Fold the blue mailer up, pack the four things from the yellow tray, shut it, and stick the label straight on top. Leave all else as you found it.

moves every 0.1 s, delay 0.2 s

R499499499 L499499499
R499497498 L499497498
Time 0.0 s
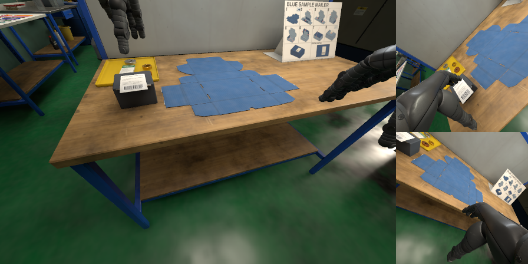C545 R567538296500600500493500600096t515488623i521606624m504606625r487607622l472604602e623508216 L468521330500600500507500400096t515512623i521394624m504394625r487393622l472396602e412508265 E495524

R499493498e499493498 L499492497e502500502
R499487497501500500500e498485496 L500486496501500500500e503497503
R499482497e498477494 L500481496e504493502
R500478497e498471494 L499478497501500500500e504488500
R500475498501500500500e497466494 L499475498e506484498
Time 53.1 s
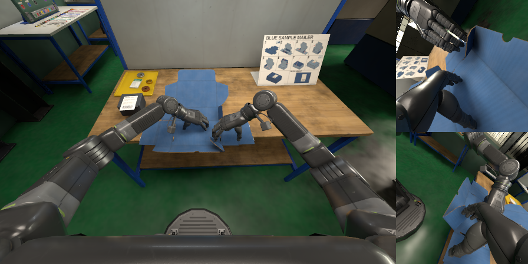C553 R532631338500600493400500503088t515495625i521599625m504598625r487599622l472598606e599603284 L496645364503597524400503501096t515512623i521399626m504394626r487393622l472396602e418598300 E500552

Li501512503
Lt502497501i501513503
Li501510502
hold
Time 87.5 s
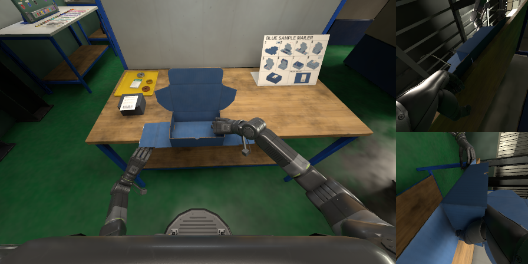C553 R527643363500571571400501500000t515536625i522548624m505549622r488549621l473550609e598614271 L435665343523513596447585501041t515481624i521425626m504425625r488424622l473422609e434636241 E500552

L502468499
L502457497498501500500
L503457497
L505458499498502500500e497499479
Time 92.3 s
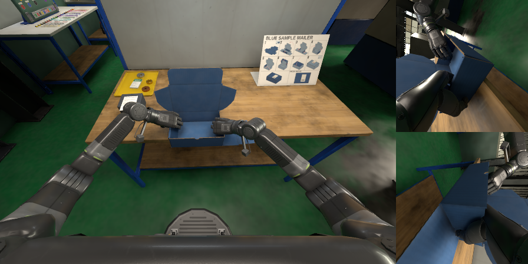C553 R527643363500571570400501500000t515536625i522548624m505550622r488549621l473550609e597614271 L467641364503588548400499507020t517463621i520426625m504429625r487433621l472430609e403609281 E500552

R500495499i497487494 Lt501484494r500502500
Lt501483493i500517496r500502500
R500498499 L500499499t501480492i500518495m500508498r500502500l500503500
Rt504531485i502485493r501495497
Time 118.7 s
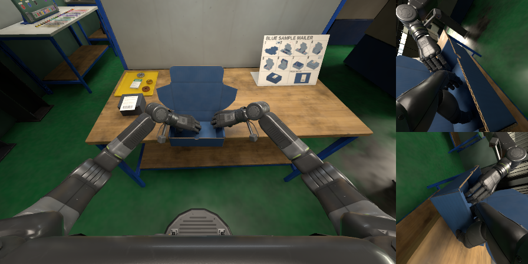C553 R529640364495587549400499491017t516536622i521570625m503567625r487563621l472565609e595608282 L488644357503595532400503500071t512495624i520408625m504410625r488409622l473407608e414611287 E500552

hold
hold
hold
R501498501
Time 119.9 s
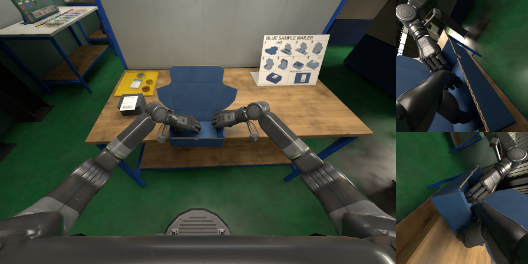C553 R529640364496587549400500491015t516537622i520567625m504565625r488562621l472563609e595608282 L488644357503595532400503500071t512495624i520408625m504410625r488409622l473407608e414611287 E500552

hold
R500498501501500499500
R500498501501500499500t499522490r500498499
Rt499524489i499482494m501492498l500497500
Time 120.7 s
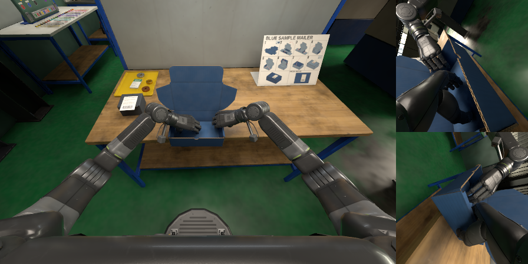C553 R530640364497586551400502491004t516540622i520560625m505560625r488560620l472559609e595608281 L487644357503595532400503500072t512496624i519409625m504410625r488409622l473407608e414611287 E500552

hold
R498498499505500499500t499518492i500488496r500500501
R498502499512500497500t499516493i500489496m500497499l500499500
R498507499514500497500t499514494i500490497
R499512499510500498500t499513494i500491497r500499500
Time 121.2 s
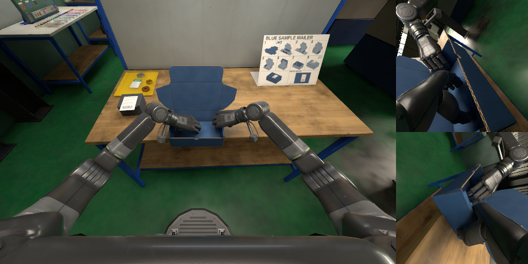C553 R530640364498585552400502492004t516541622i520560625m505560625r488560620l473558609e595608281 L487644357503595532400503500072t513496624i519409625m504410625r488409622l473407608e414611287 E500552

R499514500505500498500t499513495m500498499
Rt500512496i500492498m500498500
Ri500493498
Rm500499500
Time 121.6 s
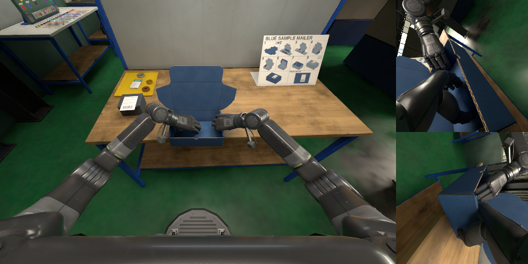C553 R529641365500576564400506493004t514540622i520560625m505559625r488560621l472557609e597611277 L487644358502595532400502500072t512496624i519409625m504410625r488409622l473407608e414611288 E500552

Rt502513495
R500512501
R500514501
R500517501t502512496
R500519501t503511496i500492498m500497498
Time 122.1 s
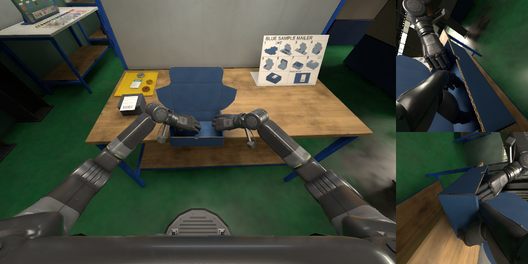C553 R529641365500576564400506493005t514540622i520559625m505559625r488559621l472557609e597611277 L487644358502595532400502500072t512496624i519409625m504410625r488409622l473407608e414611288 E500552

R500519501
R500519501
hold
hold
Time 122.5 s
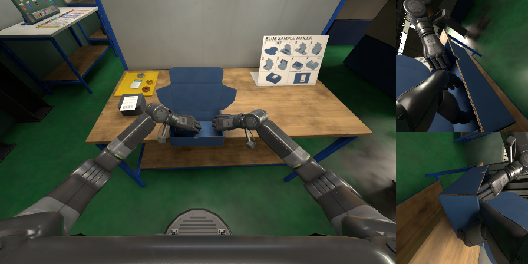C552 R529642366500577564400506493005t514538623i520558625m504558624r488559621l472557609e597611278 L487644358502595532400502500072t512496624i519408625m504410625r488409622l473407608e414611288 E500552

hold
hold
R501513500500501499500t503516494i500492497m500497499r500499500 L498492499i502501500r500499500
R501510500i500491497 L498472499t503502501i502500500m500499500l500499500
R501506500500502499500 L499453500t502503500i502499500m500498500r500498500l500498499
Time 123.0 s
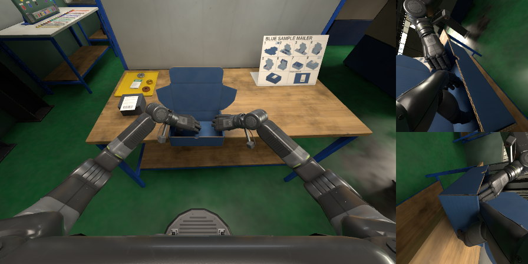C552 R529642366500577564400506493005t514538623i520558625m504558624r488559621l472557609e597611278 L487644358502595532400502500072t512496624i518408625m504410625r488409622l473407608e414611288 E500552

R501502499501503499500 L497447498
R500496499r500499500 L487453495
R500491499t503516494m500496498 L476460492t500501500
R500486499t502513496i500491497m500496499 L468465490
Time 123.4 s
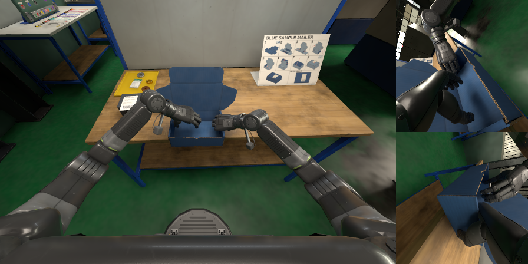C553 R529642364502577564400506496005t514539623i521559625m504558624r488558621l472557609e597611275 L486628356500595531400500500076t515499624i521407625m504408625r487407622l473408608e413606290 E500552

R500484498500500499500t502510497i500493498m500497499 L465466488
R500485501l500499500 L466471487500497499500
R500487507t502512496 L467477488500494499500
R500492516500499500500t502514495i499492497m500496498 L469487488499488498500
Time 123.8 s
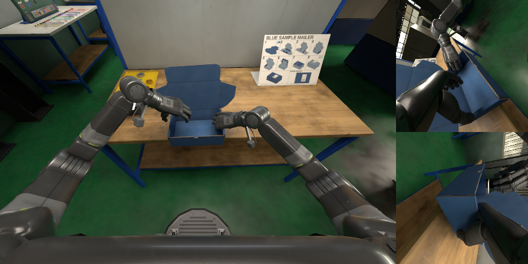C553 R530638364503577564400507496005t514538623i521558625m504559625r488558621l472557609e598610276 L476616352500595531400500500077t515499624i521407625m504408625r488407622l473408608e404601290 E500552

R500497522t502517494i499491497m500495498 L471495489499484498500
R500499526500499501500t502517493i499491496l501498499 L472499489499481497500
R499499526501499501500t503518493i499490496m500494498r500498499l501497499 L472500489500480497500
R500499527 L472500488500479497500
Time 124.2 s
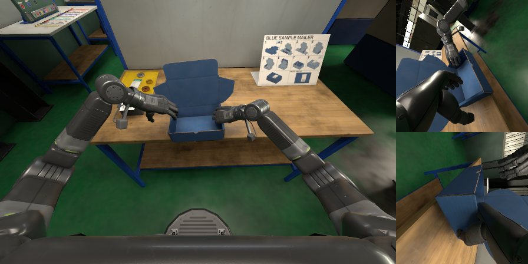C553 R530634369503577564400508495005t514538623i521558625m504558625r488559621l472558610e596608281 L464610348498595530401502486077t515499624i521407625m504408625r488407622l473408608e394599283 E500552

R500499526500499500500l500498499 L472500488500480497500
R500499526500498501500r500499500 L473500489499480497500
R500499526 L473500489499480497500
R500500525 L473500489499480497500
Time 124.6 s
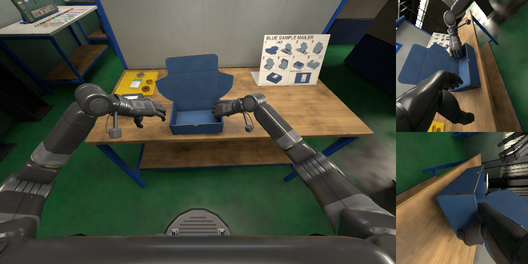C553 R530635381502577564400507494004t514539623i521558625m504558625r488558621l473557609e590605287 L451610344494596529410507457077t515499624i521407625m504408625r488407622l473408608e386599272 E500552

R501501522 L472500488500480497500e486498472
R501504513501499500500l500499500 L472500489500480497500
R501506505 L473500488500480497500
R501508500 L473500489499480497500
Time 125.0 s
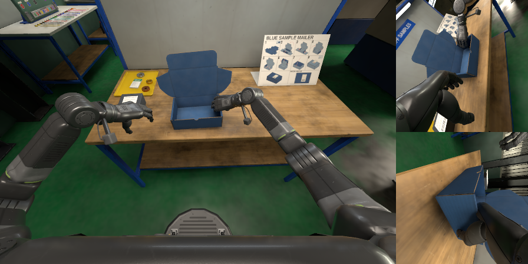C553 R530636391501577564401507492004t514539623i521558625m504558625r488558621l472557609e584602294 L440611340491596526426510434077t515499624i521407625m504408625r488407622l473408608e380598262 E500552

R501509499 L473500488499480497500
R501509499 L473500489500480497500
R501509499t501518493i500489496r500499500 L472500489500480498500
R500509499 L472500489500480498500
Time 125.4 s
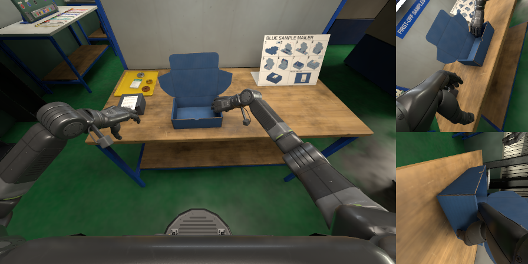C553 R530639392500577564401507492004t514539623i521559625m504558625r488558621l472557609e582602295 L429611336489597522447513416077t515499624i521407625m504408625r488407622l473408608e375596252 E500552

R500508499 L474500490499481498500
R501505499 L484499493499487498500
Rm501494497r500498499 L493499497
hold
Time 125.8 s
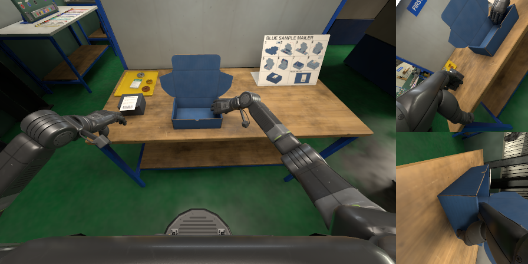C553 R530642392500576565401507492004t514539623i521559625m504558625r488557621l473556609e581603295 L419611332487597518471514405077t515499624i521407625m504408625r488407622l473408608e372595243 E500552

hold
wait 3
L502499500
hold
L502499501
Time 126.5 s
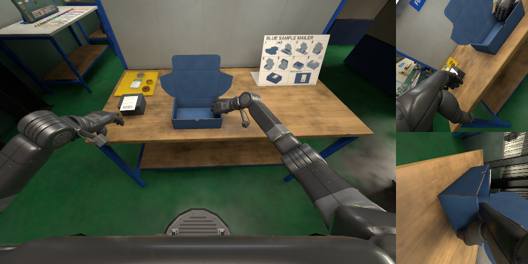C553 R530642392500576565401507492004t514539623i521558625m505558625r488557621l473556609e581603295 L418611332487598518473514405077t515499624i521407625m504408625r488407622l473408608e372595242 E500552

Rr500499500
hold
hold
Rt500509497i499494499m500497499r500499500 L491500496500492499500
Rt500500499i500499500m500499500r500500499 L480500492500485498500
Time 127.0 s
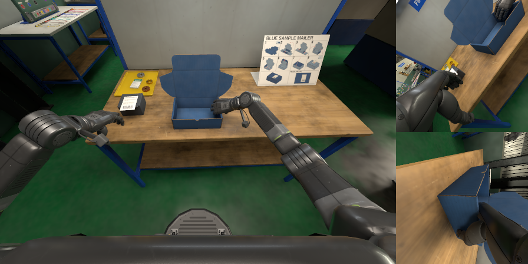C553 R530642392500576565401507492004t514539623i521558625m505558625r488557621l473556609e581603295 L418611332487598518473513405077t515499624i521407625m504408625r488407622l473408608e372595243 E500552

Rt500499500i500501500m500501500r500501500l500501500 L473500489500480497500
R502503499t500499500i500502500m500502500r500502500l500502500 L472500489500480497500
Rt500499500i500503500m500503500r500503500l500503500 L472500490499479497500
R502501499t500498500i500503500m500503500r500504500l500504500 L473500490499480497500
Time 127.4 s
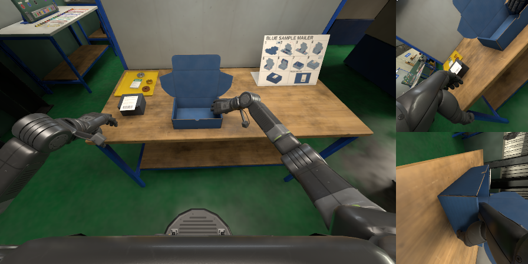C553 R530642392500576565401507492007t514537623i521559626m505558625r488557621l473556609e581603295 L411612330487598516488514402077t515499624i521407625m504408625r488407622l473408608e372595239 E500552

R502494499t501490500i500508500m500508500r500509500l500508500 L473499490499480497500
R502486499t501484501i500513500m500513500r500510500l499515501 L473499489500480498500
R501476500500500500500t501481501i500517500m500516501r500514501l500519500 L473499489500480498500
R501470500t501483501i500515500m500514501r500516501l499517500 L473500489499480497500
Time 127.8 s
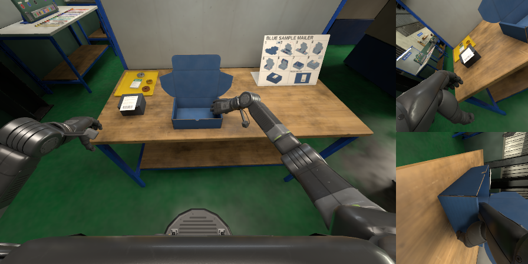C553 R530641392500577564401507492015t514533624i521564626m505562625r488562621l473561609e582603294 L400612326488599511516513402077t515499624i521407625m504408625r488407622l473408608e374598233 E500552

R501467500m499510500l501512499 L473500489499480497500
R502467499r500508500 L472500489499480497500
R504467496499500501500l500503500 L472500489499480498500
R509470491m500501500 L473499490500480498500
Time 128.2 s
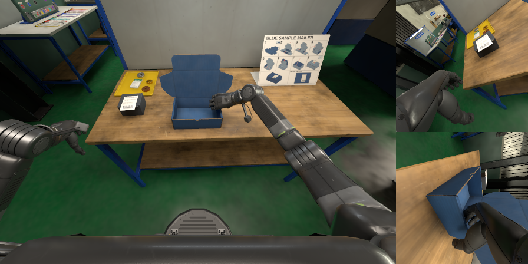C553 R530631392500577564401507492053t515513625i521582626m504580626r488580622l472583609e583600296 L389612322490599507542511410077t515499624i521407625m504408625r488407622l473408608e376600231 E500552

R519476479499500501500 L474499490500481498500
R528482467498500501500 L475499490500481497500
R536487458497500502500 L475499490499482497500
R538488456497500502500 L476499490499482498500
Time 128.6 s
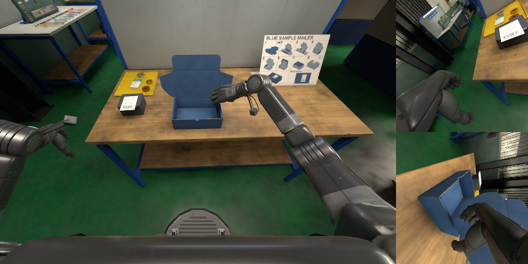C553 R532621390499577563401506492057t515511625i521583626m504582625r487583622l472586609e589597295 L380613318491600505563509422077t515499624i521407625m504408625r488407622l473408608e377602230 E500552

R539488455497500502500 L475499490499482498500
R537488456 L475500490500482498500
R537489456497500502500 L475500491500482497500
R538489456497500502500 L475500491499482497500
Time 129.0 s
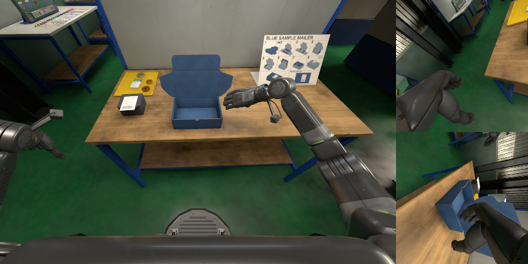C553 R546615372498579561400504492057t515511625i521583626m504583625r488583622l472586609e604598283 L368613314495600502582505443077t515499624i521407625m504408625r488407622l473408608e377603231 E500552

R539489456497500502500 L475499491499482498500
R536489459497500501500 L477499491499483498500e496496503
R524493473498500501500 L485499494500489499500
R510496489
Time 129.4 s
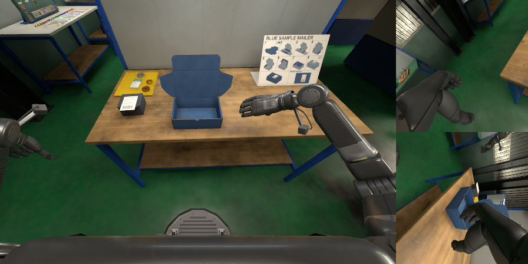C553 R561611355496581559400501492057t515511625i521583626m504583625r488583622l472586609e619594267 L358613310499600500593501464077t515499624i521407625m504408625r488407622l473408608e377603232 E500552

R501499499
hold
hold
hold
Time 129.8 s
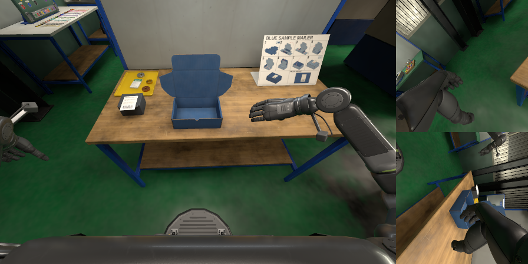C553 R566608348495582557400500492057t515511625i521583626m504583625r488583622l472586609e624591260 L354613309500600500596500473077t515499624i521407625m504408625r488407622l473408608e376602233 E500552

R501500500
R502500499
hold
hold
hold
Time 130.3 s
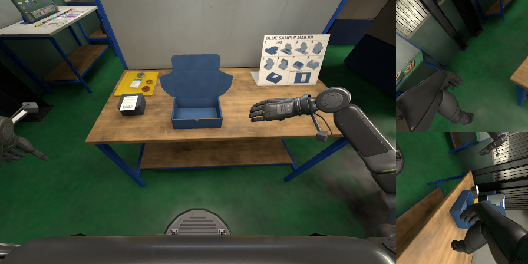C553 R566609348495582557400500492057t515511625i521583626m504583625r488583622l472586609e624591260 L354613309500600500596500473077t515499624i521407625m504408625r488407622l473408608e376602233 E500552

hold
B500504495
B500510487
B500518476
B500526466
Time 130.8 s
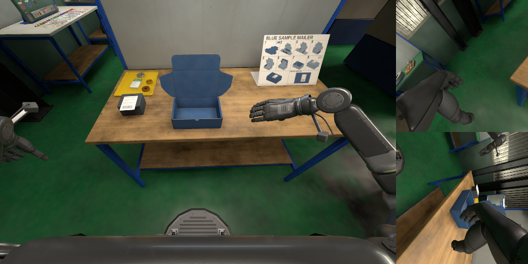C553 R566609348495582557400500492057t515511625i521583626m504583625r488583622l472586609e624591259 L354613309500600500596500473077t515499624i521407625m504408625r488407622l473408608e376602233 E500552

R497498500 B500534457
B500540448
B501545441
B502550434
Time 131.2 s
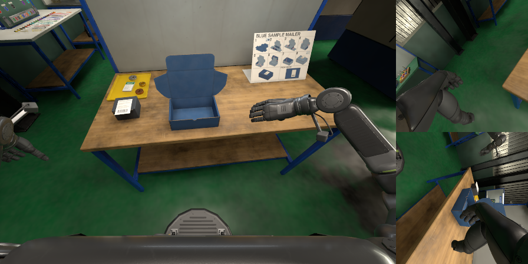C553 R566609348495582557400500492057t515511625i521583626m504583625r488583622l472586609e623591260 L354613309499600500596501473077t515499624i521407625m504408625r488407622l473408608e375602233 E500552

B502556427
B502559422
B502561419
L498501501 B503562418
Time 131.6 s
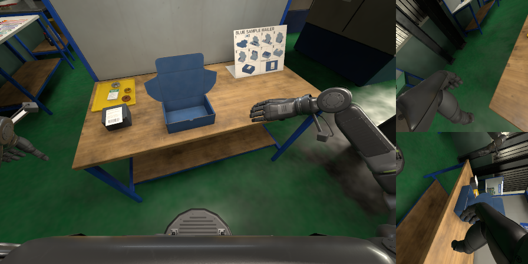C553 R566609348495582557400500492057t515511625i521583626m504583625r488583622l472586609e623591260 L354613309499600500596501473077t515499624i521407625m504408625r488407622l473408608e376602233 E500552

B503565416
B503565416
B503562418
B503560420
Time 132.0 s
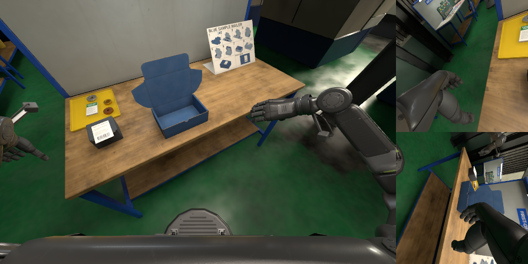C553 R567609348495582557400500492057t515511625i521583626m504583625r488583622l472586609e624591260 L354613309500600500596500473077t515499624i521407625m504408625r488407622l473408608e376602234 E500552

B502557425
B502554430
B502549436
B501545442
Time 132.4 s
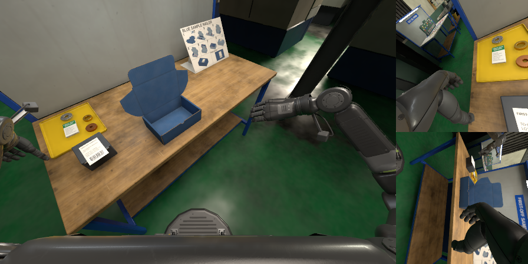C553 R567608348496582557400500492057t515511625i521583626m504583625r488583622l472586609e625591260 L355613309500600500596500473077t515499624i521407625m504408625r488407622l473408608e377602233 E500552

B500538450
B500531459
B500524468
B500516479
